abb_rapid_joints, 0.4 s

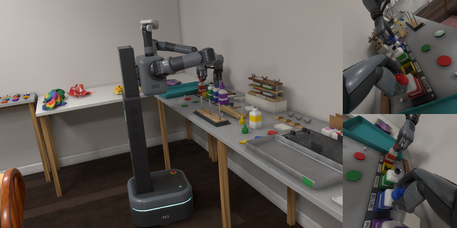R joints 93 52 -88 111 95 -39 4, 530 54 133, 0 -1 -100, 29 96 0, 43, tips 17 17 124, 26 76 125, 6 77 124, -13 40 66. L joints 92 101 -98 112 137 -55 -63, 493 318 131, 0 0 -100, -28 96 0, 28, tips 17 -23 123, 25 -68 125, 6 -67 124, -13 -40 64. Torso joints 586. Base. Camera -246 -2224 669, 17 94 -29, 97 -21 -10
T_ROB_R: MoveAbsJ [92.9,52.4,-88.3,111.2,94.6,-39.0,4.3], vmax, fine, tool0;
T_ROB_R: g_MoveTo 43.3;
T_ROB_R: Set_thumb [16.9,16.9,123.7];
T_ROB_R: Set_index [26.2,76.5,124.9];
T_ROB_R: Set_middle [5.6,76.8,124.2];
T_ROB_R: Set_ring [-13.1,40.0,66.3];
T_ROB_L: MoveAbsJ [91.7,101.1,-97.9,111.8,136.9,-54.7,-63.0], vmax, fine, tool0;
T_ROB_L: g_MoveTo 27.7;
T_ROB_L: Set_thumb [17.1,-23.0,123.4];
T_ROB_L: Set_index [25.4,-67.6,125.0];
T_ROB_L: Set_middle [5.6,-66.7,124.4];
T_ROB_L: Set_ring [-13.2,-40.3,64.0];
Set_torso [586.5];
Set_base [0.0,0.0,0.0];

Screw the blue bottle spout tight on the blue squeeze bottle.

T_ROB_R: MoveAbsJ [80.9,38.1,-66.8,87.1,117.6,-72.6,-57.2], vmax, fine, tool0;
T_ROB_R: g_MoveTo 42.9;
T_ROB_R: Set_thumb [16.6,16.8,123.7];
T_ROB_R: Set_index [25.8,76.4,124.8];
T_ROB_R: Set_middle [5.6,76.9,124.2];
T_ROB_R: Set_ring [-13.2,40.0,66.4];
T_ROB_L: MoveAbsJ [88.9,86.5,-93.1,95.1,142.3,-81.9,-98.6], vmax, fine, tool0;
T_ROB_L: g_MoveTo 12.6;
T_ROB_L: Set_thumb [18.1,-39.0,119.5];
T_ROB_L: Set_index [24.4,-57.0,122.1];
T_ROB_L: Set_middle [5.6,-60.2,122.4];
T_ROB_L: Set_ring [-13.2,-40.3,59.8];
